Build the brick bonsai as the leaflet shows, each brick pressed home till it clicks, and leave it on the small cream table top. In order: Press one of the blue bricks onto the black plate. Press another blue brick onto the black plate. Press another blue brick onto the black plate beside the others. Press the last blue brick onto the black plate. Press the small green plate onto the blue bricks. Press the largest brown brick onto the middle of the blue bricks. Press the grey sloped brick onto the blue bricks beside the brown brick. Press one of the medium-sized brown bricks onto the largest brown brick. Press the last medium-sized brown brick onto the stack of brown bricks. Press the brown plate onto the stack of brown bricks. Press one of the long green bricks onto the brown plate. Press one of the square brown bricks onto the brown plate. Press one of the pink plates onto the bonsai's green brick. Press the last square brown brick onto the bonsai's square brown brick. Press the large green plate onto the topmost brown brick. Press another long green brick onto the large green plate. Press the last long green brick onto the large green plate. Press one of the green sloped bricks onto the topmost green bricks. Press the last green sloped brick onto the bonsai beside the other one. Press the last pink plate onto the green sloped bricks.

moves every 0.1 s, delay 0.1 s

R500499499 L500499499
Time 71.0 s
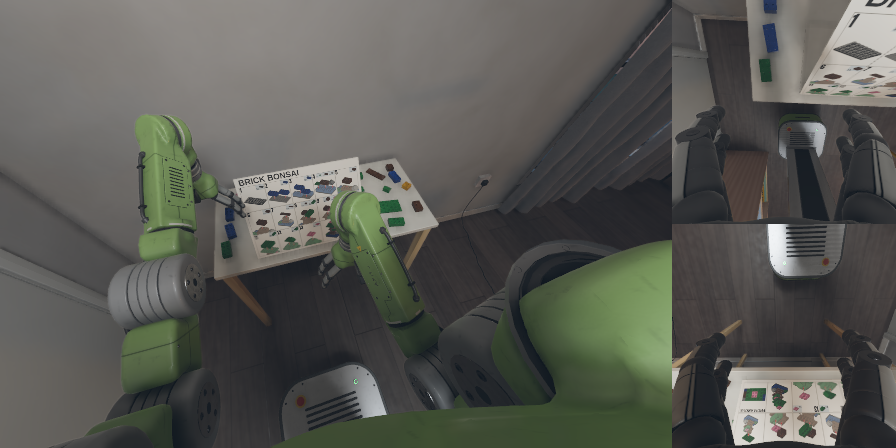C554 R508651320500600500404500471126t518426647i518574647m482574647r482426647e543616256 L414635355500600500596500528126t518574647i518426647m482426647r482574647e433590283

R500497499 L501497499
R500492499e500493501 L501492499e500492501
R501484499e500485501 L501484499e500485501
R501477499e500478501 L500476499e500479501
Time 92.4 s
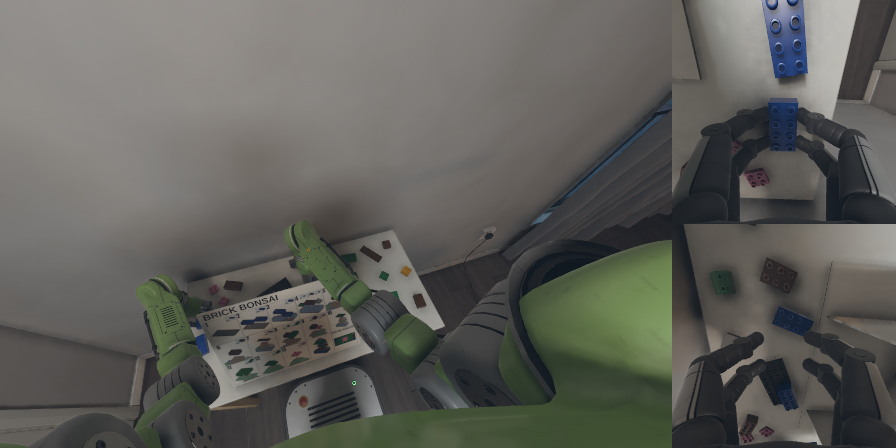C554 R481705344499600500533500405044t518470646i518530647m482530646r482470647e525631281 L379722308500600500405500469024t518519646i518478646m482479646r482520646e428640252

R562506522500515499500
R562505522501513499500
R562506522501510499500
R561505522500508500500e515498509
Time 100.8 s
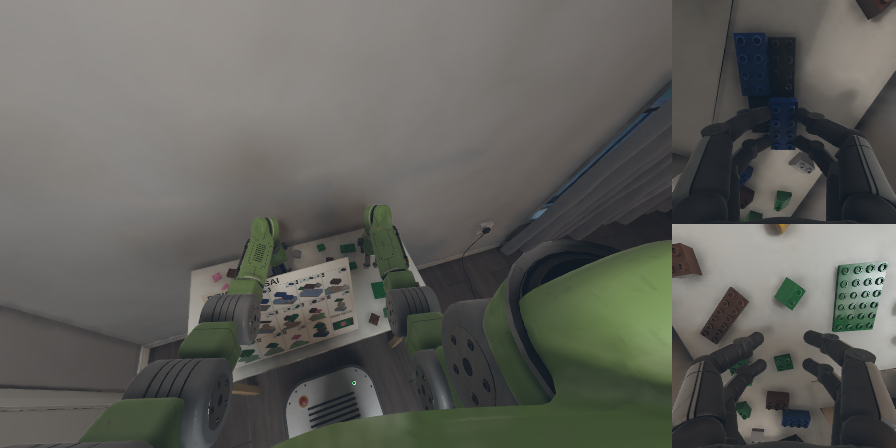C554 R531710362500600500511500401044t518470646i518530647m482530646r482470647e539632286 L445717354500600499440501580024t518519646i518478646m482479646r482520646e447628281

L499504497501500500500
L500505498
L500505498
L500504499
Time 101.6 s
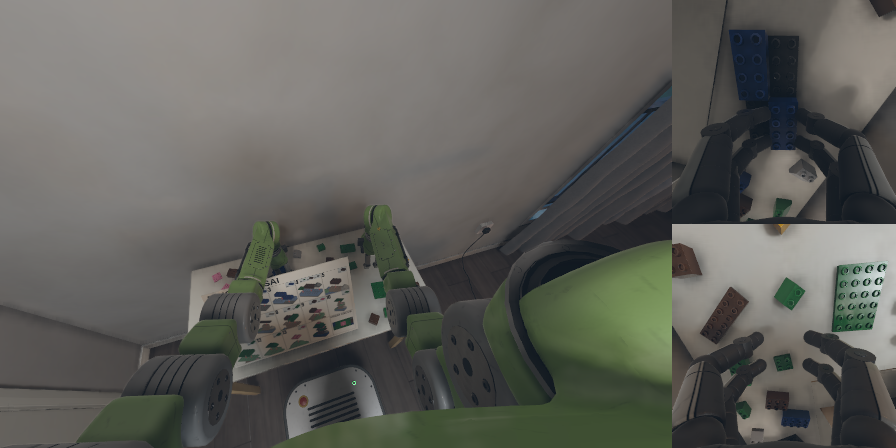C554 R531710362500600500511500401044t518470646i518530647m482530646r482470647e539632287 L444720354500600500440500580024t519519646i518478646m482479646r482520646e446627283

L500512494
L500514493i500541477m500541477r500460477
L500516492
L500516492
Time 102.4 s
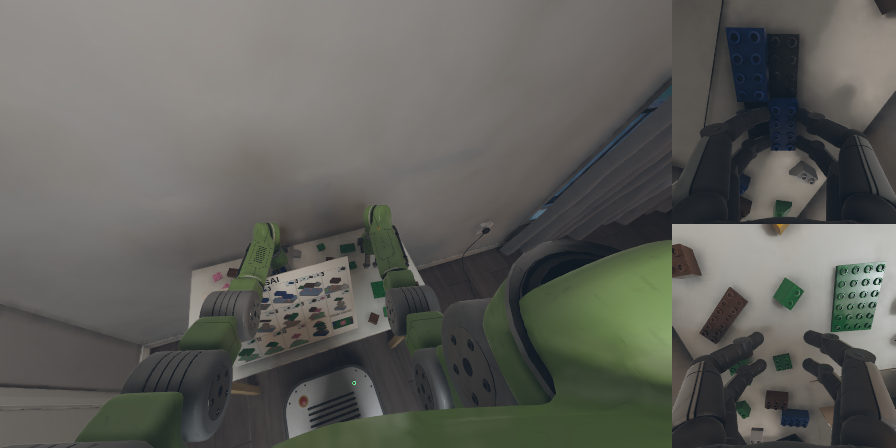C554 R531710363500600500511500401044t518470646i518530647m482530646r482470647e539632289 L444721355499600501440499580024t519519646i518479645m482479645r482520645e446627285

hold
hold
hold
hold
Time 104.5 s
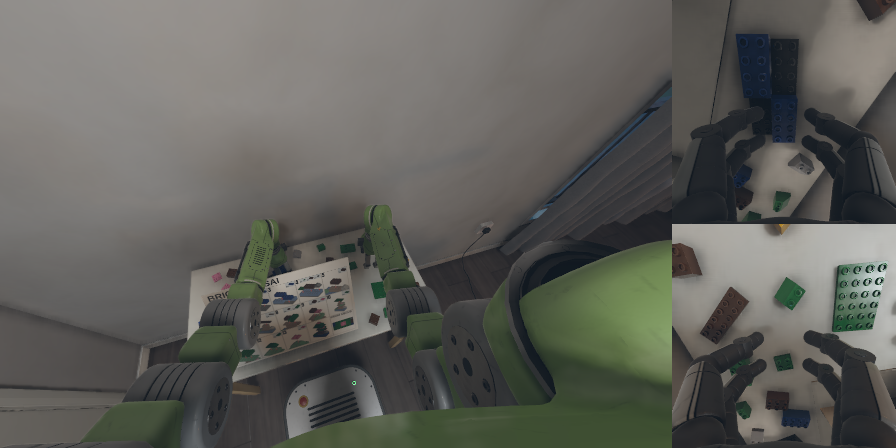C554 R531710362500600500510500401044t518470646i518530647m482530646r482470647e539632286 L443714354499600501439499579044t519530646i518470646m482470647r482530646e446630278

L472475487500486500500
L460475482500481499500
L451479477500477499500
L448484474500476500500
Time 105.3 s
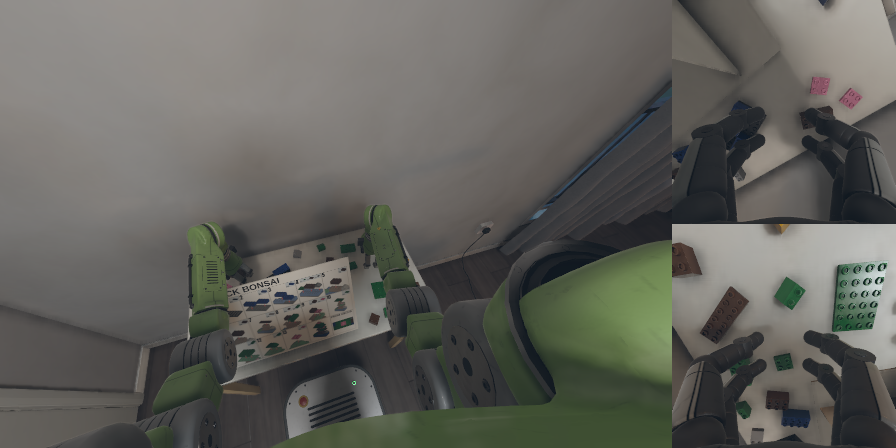C554 R531710362500600500511500401044t518470646i518530647m482530646r482470647e540632287 L406700335500600502404500529044t519530646i518470646m482470647r482530646e435635262

L455501463499474500500
L459504460499474500500
L465509456500473500500
L472512455500473501500
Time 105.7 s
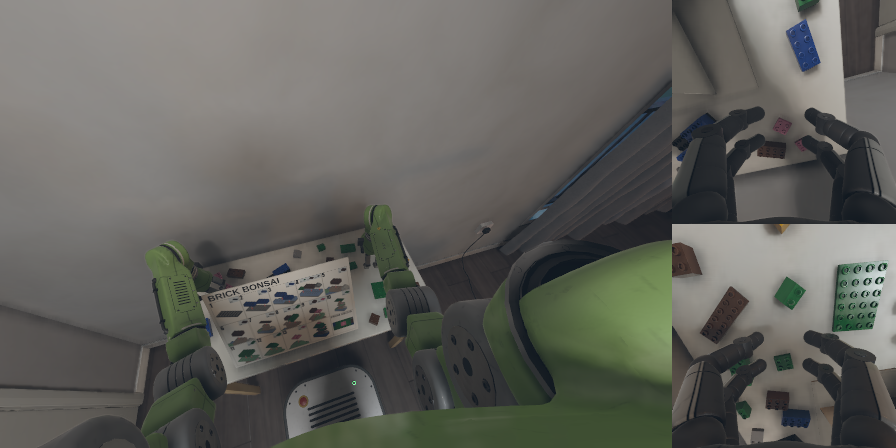C554 R531710362500600500511500401044t518470646i518530647m482530646r482470647e540632287 L389702318500600502400501491044t519530646i518470646m482470647r482530646e432638253

L483514458499476501500
L492514463499480500500
L498513472500485500500
L502511479500489500500
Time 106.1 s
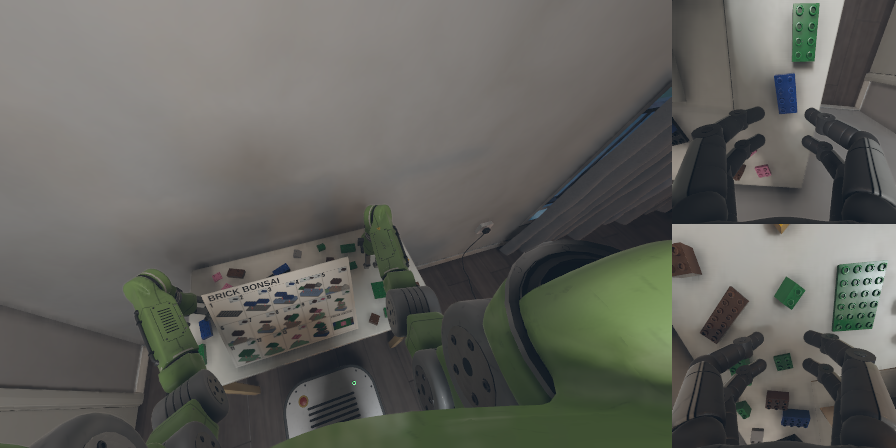C554 R531710362500600500511500401044t518470646i518530647m482530646r482470647e540632287 L384708303500600502408501461044t519530646i518470646m482470647r482530646e434641244

L503507486500492500500
L503505491500495500500
L502503495
L502502496
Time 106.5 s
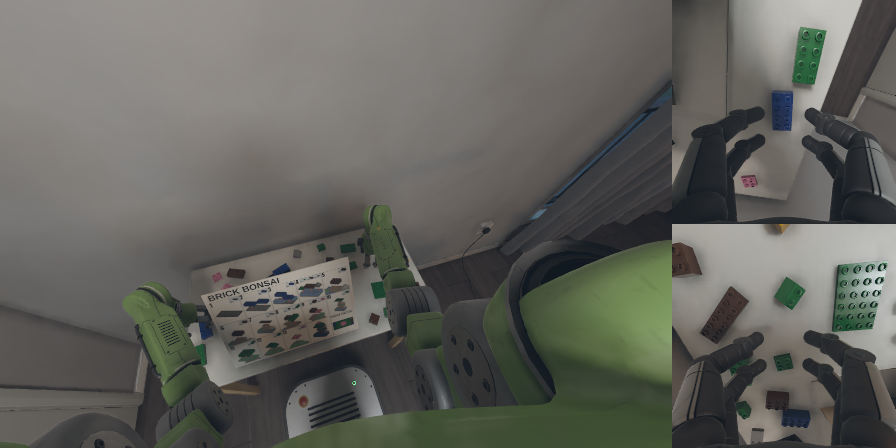C554 R531710362500600500511500401044t518470646i518530647m482530646r482470647e540632287 L385711299500600502411501454044t519530646i518470646m482470647r482530646e436643241

L501501497
hold
hold
L501504501t500498501i500502501m500503500r500498501
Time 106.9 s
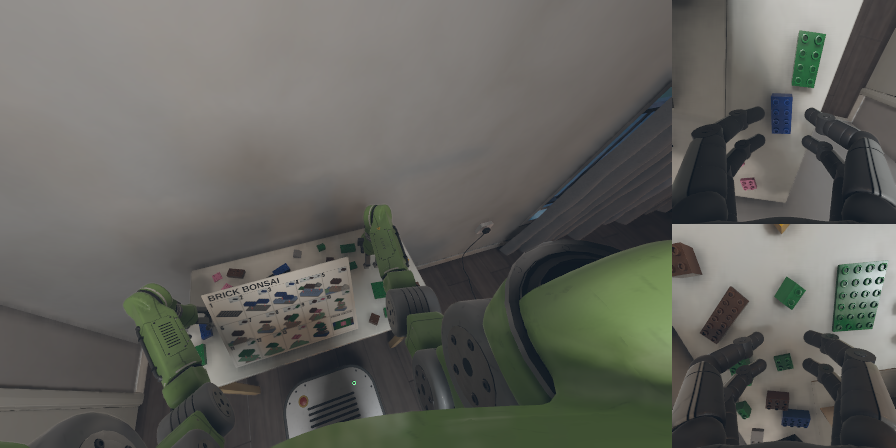C554 R531710362500600500511500401044t518470646i518530647m482530646r482470647e540632287 L385711298500600502411501454044t519530646i518470646m482470647r482530646e437643240

L501510503499499500500t500496501i500504501m500506500r500496501
L501514503t500496500i500505500r500495500
L501513502499500501500t500495500i500506500m500506500r500494500
L501512500t500494500i500506500m500506500r500494500
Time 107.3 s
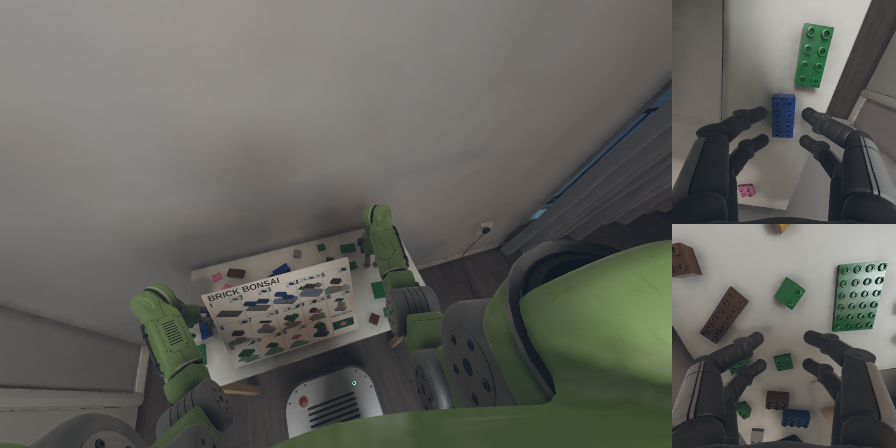C554 R531710362500600500511500401044t518470646i518530647m482530646r482470647e540632287 L385717299500600500412500453035t519526647i518475647m482475647r482526647e436643242

L501509500i500506500m500506500r500495500
L500507499500500500500t500495500i500506500m500506500r500494500
L500504499t500494500i500506500m500506500r500494500
L500501499i500506500m500506500r500494500
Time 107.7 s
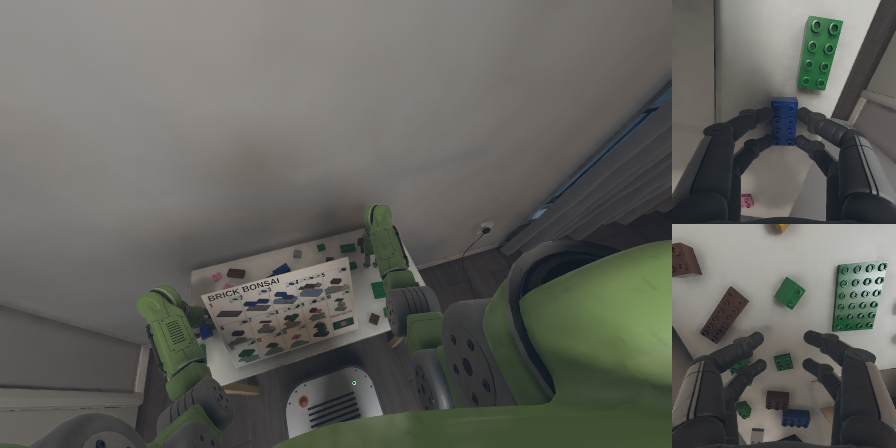C554 R531710362500600500511500401044t518470646i518530647m482530646r482470647e540632287 L385720300500600500412500453021t519519647i518482647m482482647r482519647e435643243

Lt500495500i500506500m500506500r500494500
Lt500500499i500506500m500506500r500494500
Lt500497499i500503499m500503499r500497499
Lt500492497i500510495m500511495r500489495
Li500511495m500511495r500488495
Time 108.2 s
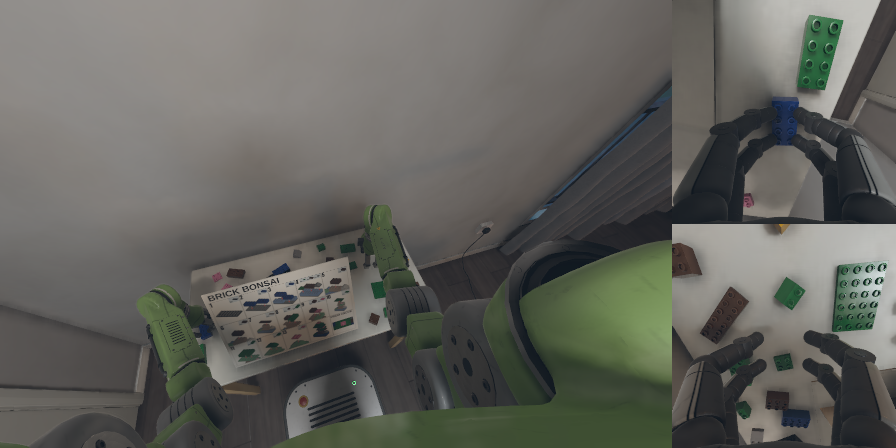C554 R531710362500600500511500401044t518470646i518530647m482530646r482470647e539632287 L385720300499600500412499453016t518516646i518484647m482484647r482518647e435643243

Lt500492497i500513495m500513495r500487495
Lt500492497i500514494m500514494r500485494
Lt500491497i500516494m500516494r500484494
Lt500491497i500517493m500517493r500482493
L500499499t500491496i500518492m500518492r500481492
L499493502500502500500t500491496i500519491m500520491r500480491
L499485507500506500500t500490496i500521491m500521491r500478491
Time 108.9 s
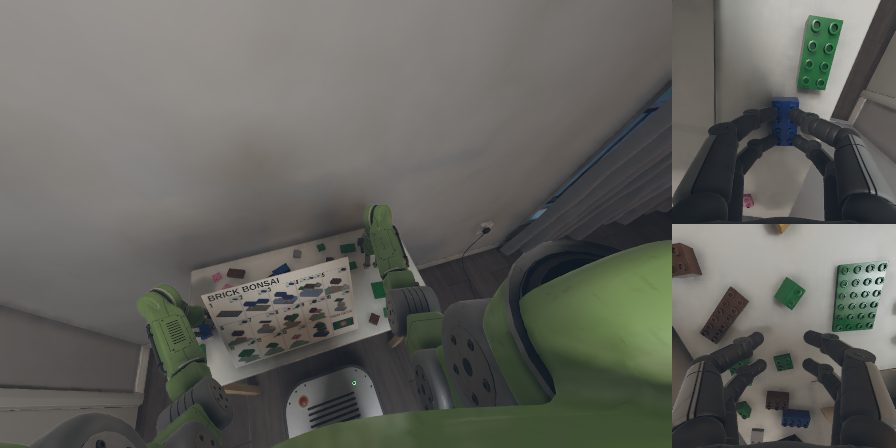C554 R531710362500600500511500401044t518470646i518530647m482530646r482470647e540632287 L385719300500600500411499454009t518512645i518487646m482484647r482518647e435643243

L499475517500514500500m500522490r500477490
L501468526500521500500t500489495i500520491m500523489r500476489
L508466535500527500500t500487494i500521490m500524488r500475488
L517468540500530500500i500522489m500526488r500473488
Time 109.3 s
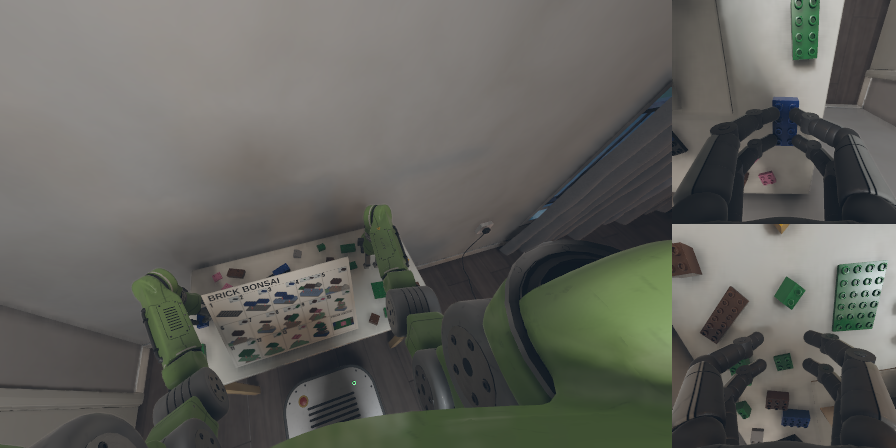C554 R531710362500600500511500401044t518470646i518530647m482530646r482470647e540632287 L386707311499600500402499481009t518513645i518487646m482484647r482518647e433640249

L526474542500532500500t500486493i500523488m500527486r500472486
L533482540500532499500t500485493i500525488m500528486r500471486
L540490537500532499500t500484493i500526487m500529485r500470485
L545497534501531500500t500483492i500527486m500530484r500469484
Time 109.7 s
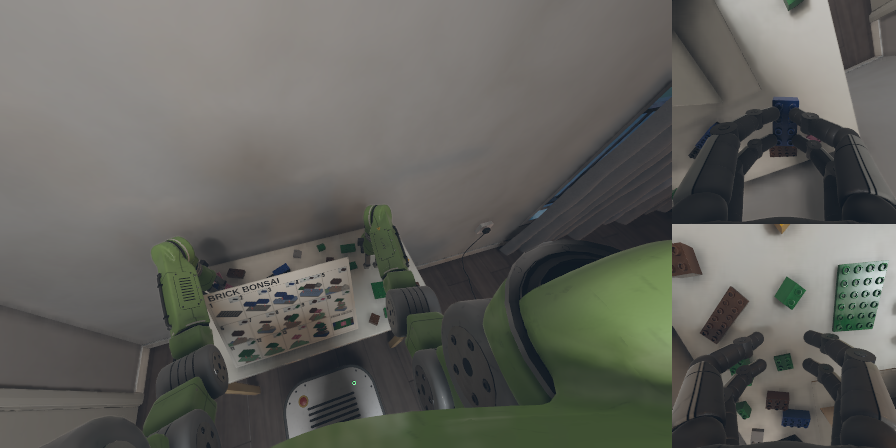C554 R531710362500600500511500401044t518470646i518530647m482530646r482470647e540632287 L399699328499600499404500528009t518513646i518487646m482484647r482518648e433636258

L548506530501529500500t500482491i500528485m500531483r500467483
L550513526501528500500i500529483m500532482r500466482
L547518520500525499500t500481490i500530483m500533481r500465481
L541519515500521499500t500480489i500531482m500535480r500464480
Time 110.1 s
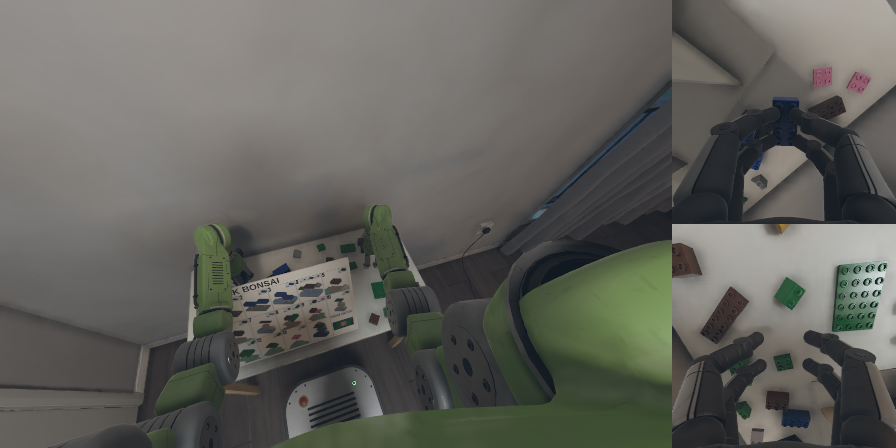C554 R531710362500600500511500401044t518470646i518530647m482530646r482470647e539632287 L420704340499600500424499565009t518513646i518487646m482484647r482518648e439635265

L531517509501515499500t500479489i500532481m500536479r500463479
L522515505501511500500t500478488i500533480m500537478r500462478
L514511502501508500500i500534479m500538477r500461477
L509506501501505500500t500477487i500535478m500539476r500460476
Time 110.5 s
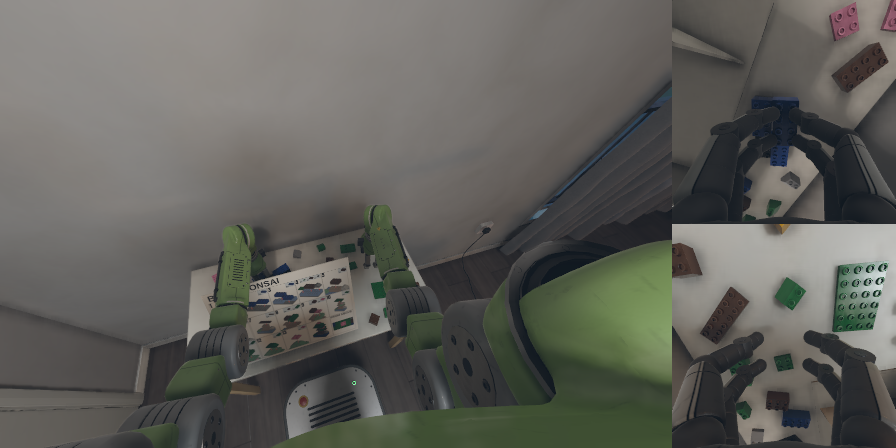C554 R531710362500600500511500401044t518470646i518530647m482530646r482470647e539632286 L430710343499600500437499578009t518513646i518487646m482484647r482518647e442635267

L505505499t500476486i500536477m500540475r500459475
L503504499t500475486i500537476m500541474r500458474
Lt500474485i500538475m500541473r500457473
hold
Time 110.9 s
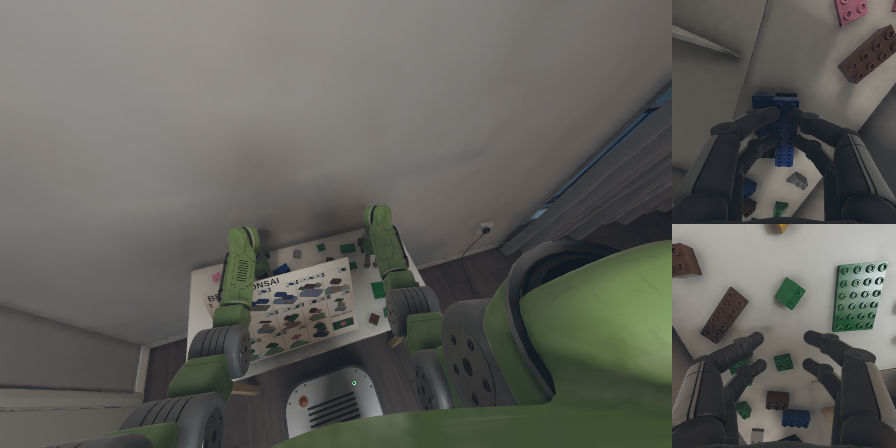C554 R531710362500600500511500401044t518470646i518530647m482530646r482470647e540632287 L432712343499600500438499579009t518512646i518487646m482484647r482518647e443635267

hold
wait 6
L500500500499500501500
L499501501498501502500
L499503502498501502500
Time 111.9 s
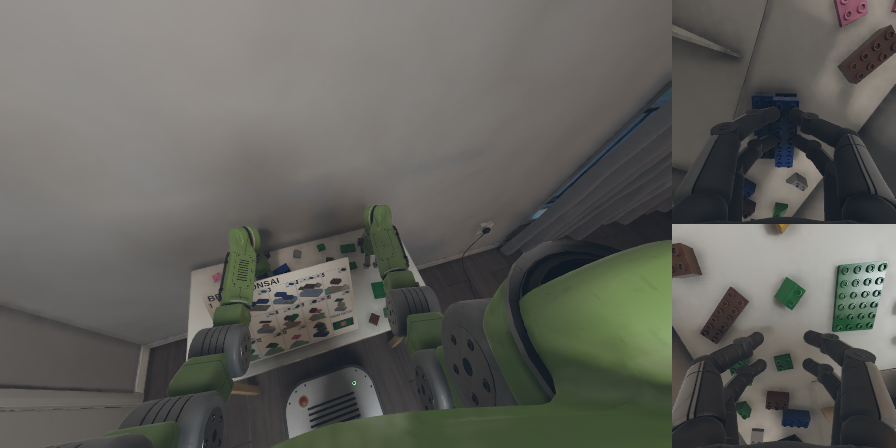C554 R531710362500600500511500401044t518470646i518530647m482530646r482470647e540632287 L432712344498600499439499579009t518512646i518487646m482484647r482518647e443634269

L499505500
L500505499500500501500
L501504499
L502504499
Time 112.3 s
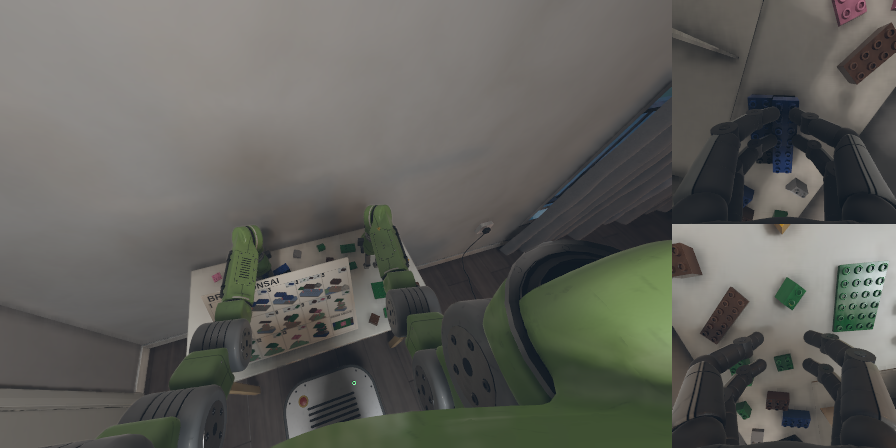C554 R531710362500600500511500401044t518470646i518530647m482530646r482470647e540632286 L432715344496600498439499579009t518512646i518487646m482484647r482518647e443634270

L501505498
L500505498
L500505499
L500505499
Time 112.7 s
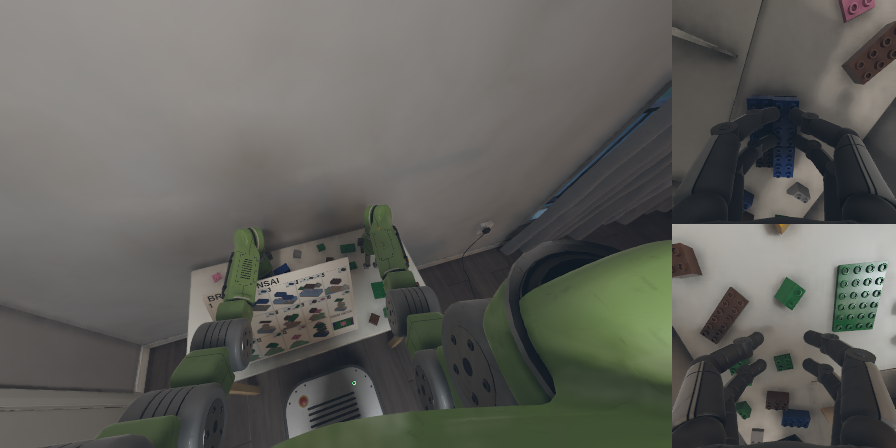C554 R531710362500600500511500401044t518470646i518530647m482530646r482470647e539632287 L432717344496600498439499579009t518512645i518487646m482484647r482518647e443634271

L500505498
L500507497
L500509496
L500512495
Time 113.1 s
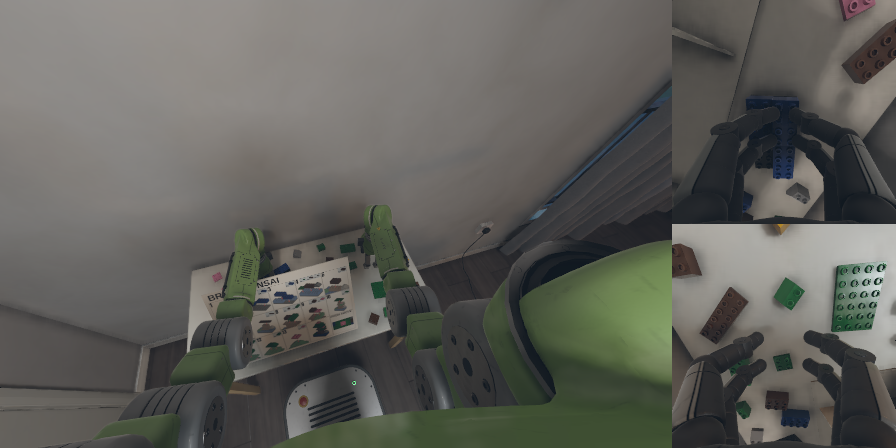C554 R531710363500600500511500401044t518470646i518530647m482530646r482470647e539632288 L432717345496600499439499579009t518512645i518487646m482484647r482518647e443634272

L500514495
L500516494
L500518493
L500520492
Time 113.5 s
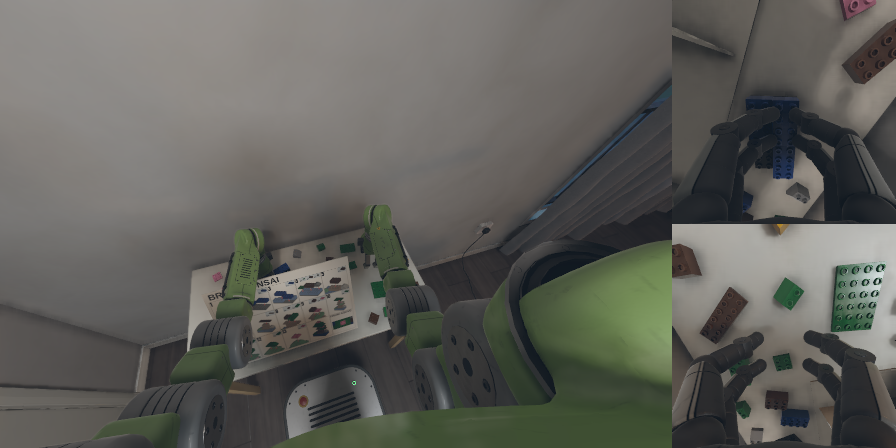C554 R531710363500600500511500401044t518470646i518530647m482530646r482470647e539632289 L431718346496600499439498579009t518513646i518487646m482485647r482518648e442634273

L499501501500500500500
L499500500499500500500
hold
hold
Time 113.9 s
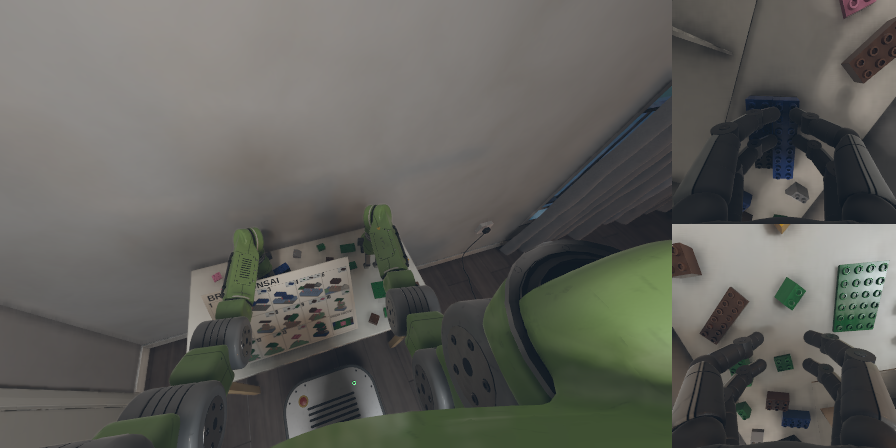C554 R531711362500600500510500401044t518470646i518530647m482530646r482470647e540632286 L432717344497600499439499579009t518513646i518488646m482485647r482518648e443634271

hold
hold
L501500497
L500500498499500501500
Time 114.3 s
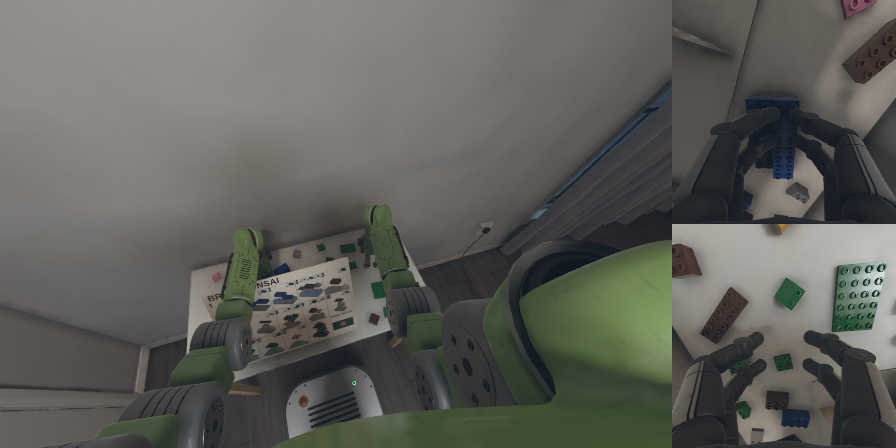C554 R531710362500600500510500401044t518470646i518530647m482530646r482470647e539632287 L432717344497600499439499579009t518513646i518488646m482485647r482518648e443634271

L500499499
hold
L500500499
hold
hold
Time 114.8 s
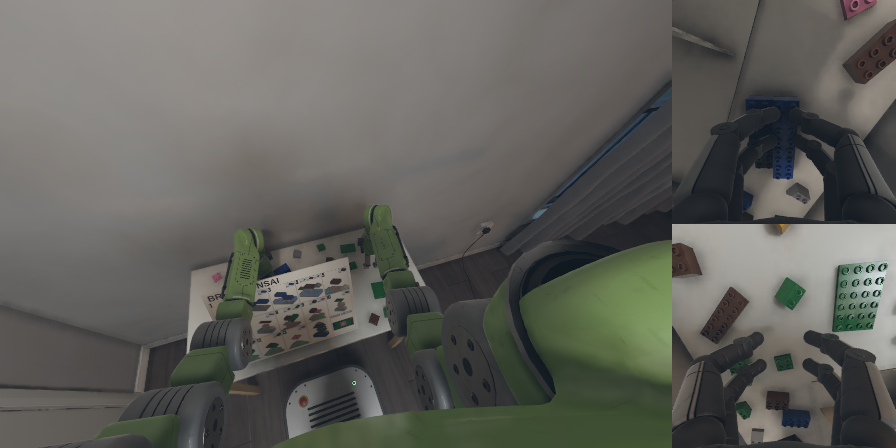C554 R531710362500600500511500401044t518470646i518530647m482530646r482470647e539632287 L432717344497600498439499579009t518513646i518488646m482485647r482518648e443634271

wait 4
L500499499500500500500t500476487i500535478m500538477r500459476
Lt500488494i500520490m500523489r500475488
Lt500502500i500500499m500503498r500494497
Lt500507501i500492501m500495500r500502499
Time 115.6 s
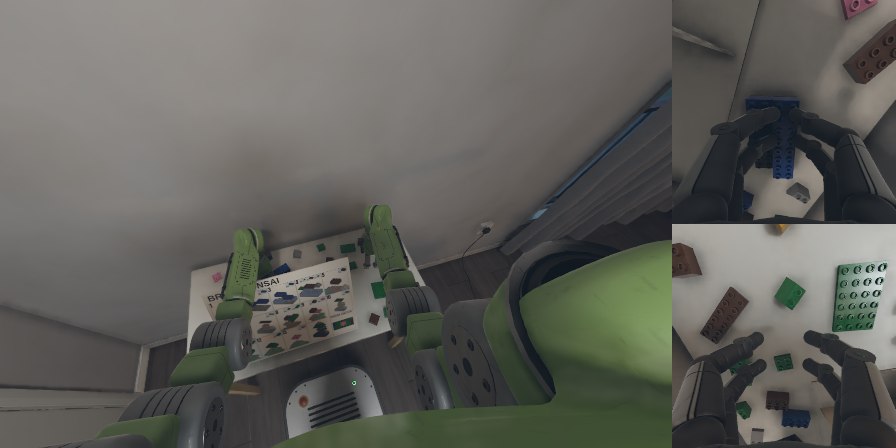C554 R531710362500600500511500401044t518470646i518530647m482530646r482470647e540632287 L432717344497600498439500579009t518513646i518488646m482485647r482518648e443634271

Lt500509501i500490501m500494500r500503499
Lm500494500
Lt500502500i500496500m500497500r500502500
hold
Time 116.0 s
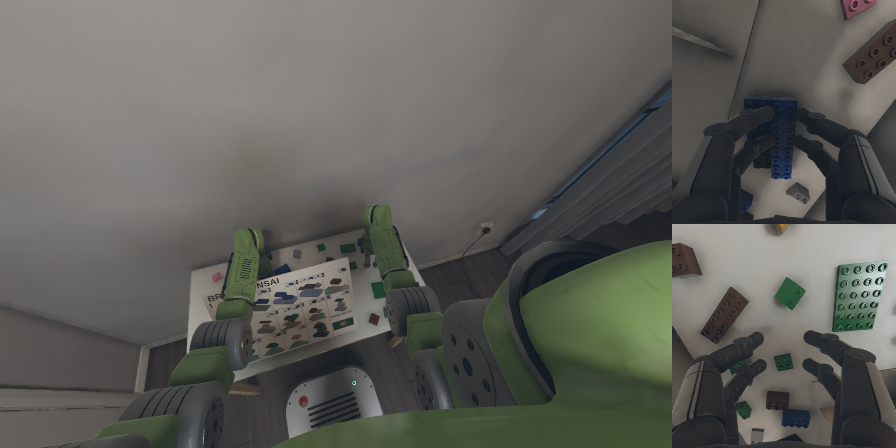C554 R531710362500600500511500401044t518470646i518530647m482530646r482470647e540632287 L432717344497600498439499579026t518522647i518479647m482479646r482520647e443634271

Li500501500
hold
L500497499
L500493499501500498500
L499492499
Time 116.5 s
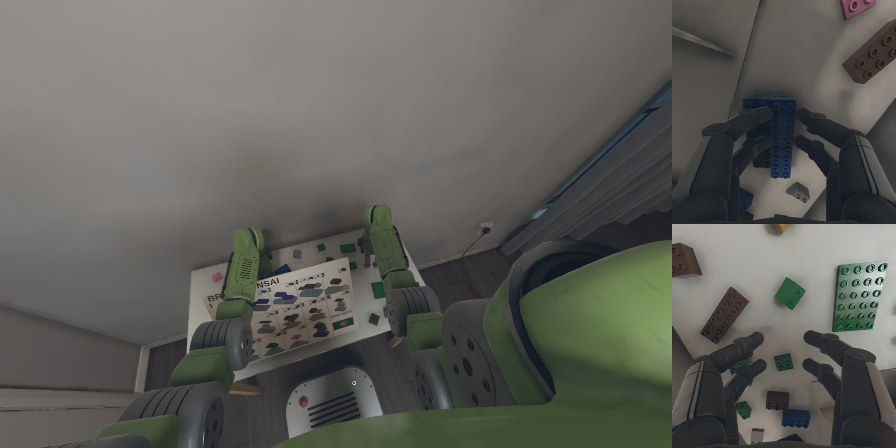C554 R531710362500600500511500401044t518470646i518530647m482530646r482470647e539632286 L432716344498600499439500579025t518521646i518479647m482479646r482521647e443634270

L499495500502500498500
L499498500501500498500
hold
hold
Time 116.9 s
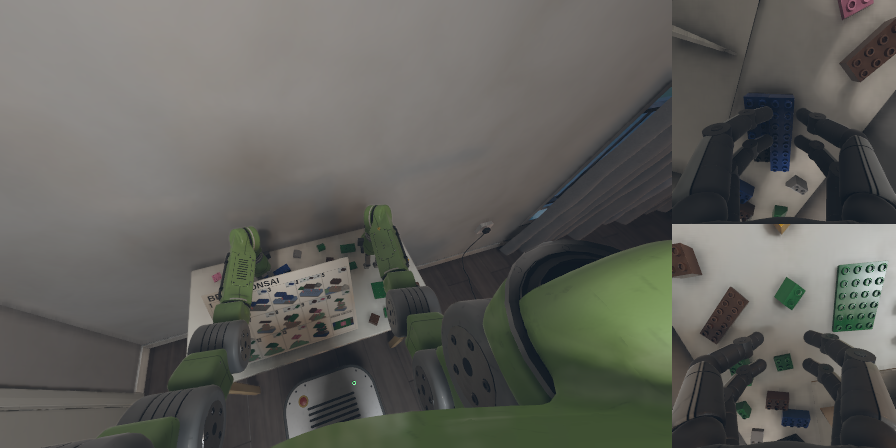C554 R531710362500600500511500401044t518470646i518530647m482530646r482470647e540632287 L432715344500600500439500579025t518521646i518480647m482479646r482521647e442634270

hold
Lt500496500i500505500m500504500r500495500
L501501498
Lt500496500i500505500m500504500r500495500
L500502498t500496500i500505500m500504500r500495500
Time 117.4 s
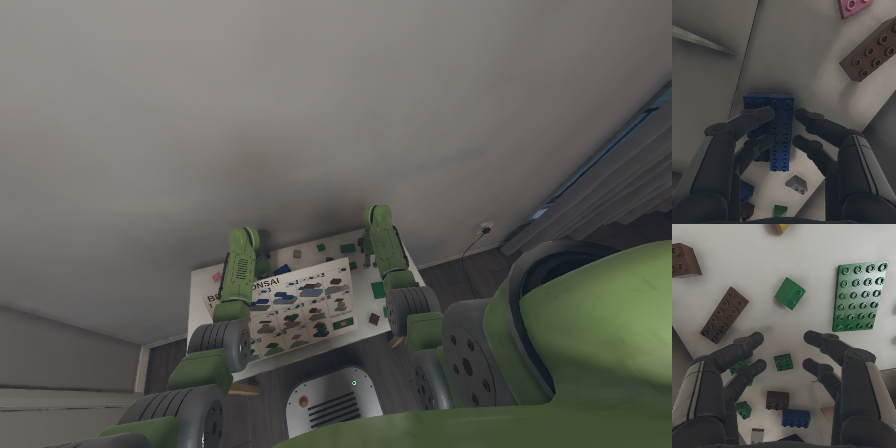C554 R531710362500600500511500401044t518470646i518530647m482530646r482470647e540632287 L432715344500600500439500579018t518517646i518483647m482482646r482517647e442634270

L500502499t500496500i500505500m500504500r500495500
L500502499t500496500i500505500m500504500r500495500
L500501500t500496500m500504500
L500501499t501500500m500501500r500499499
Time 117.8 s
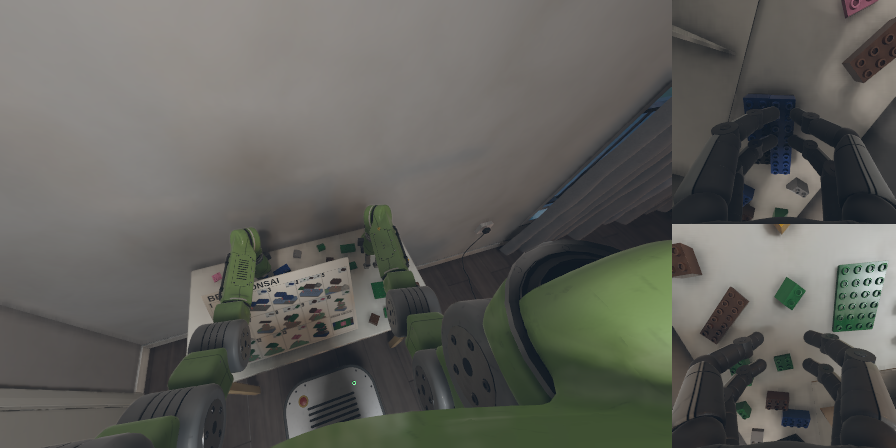C554 R531710362500600500511500401044t518470646i518530647m482530646r482470647e540632287 L432716344500600500439500579008t518513646i518488647m482486646r482512647e442634270

L500502498t500494498i500510496m500510497r500490496
L500504497t500487494i500520490m500519491r500480490
L500506497t500482491i500526485m500525487r500474486
L500506497t500488494i500517491m500517491r500482491
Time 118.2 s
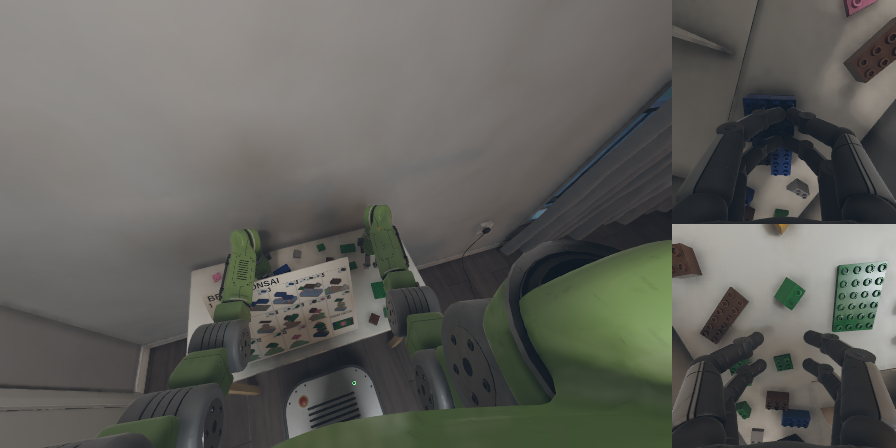C554 R531710362500600500511500401044t518470646i518530647m482530646r482470647e539632287 L432717344500600500439500579000t518507644i518496644m482493644r482504644e442635270

L501508496t500493497i500511495m500511495r500489495
L501510495t500504503i500494503m500497503r500506503
L501512494t500502501i500500501m500500501r500501501
L501514492t500497499i500507497m500507498r500494498
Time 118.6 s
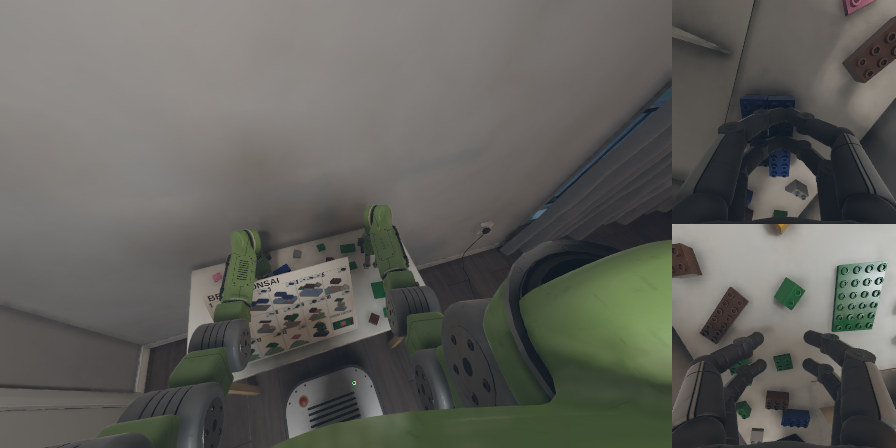C554 R531710363500600500511500401044t518470646i518530647m482530646r482470647e539632288 L431718345500600501439499579000t519507644i518495645m482493644r482505644e442635271

L502517492t500493497i500513493m500513494r500487494
L502519491i500512494m500512494
L499500500500500500500t500492497i500514493m500514493r500486494
Lt500491497i500516492m500516492r500484493
